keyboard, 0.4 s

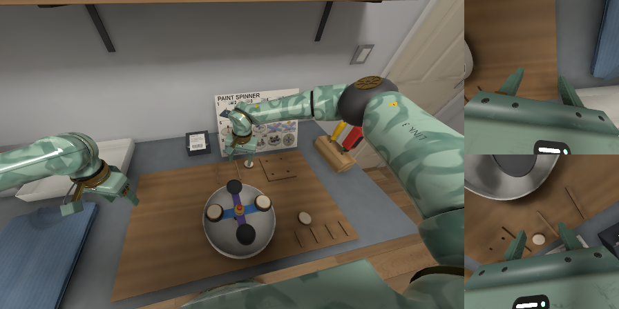R 33 481 409, 0 100 -2, -97 0 26, 65. L -331 436 217, 0 100 1, -99 0 15, 70. Base. Head -12 47. Camera 603, 0 73 68, 100 0 0

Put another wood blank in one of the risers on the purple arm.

R> d41 f48 w55 e3
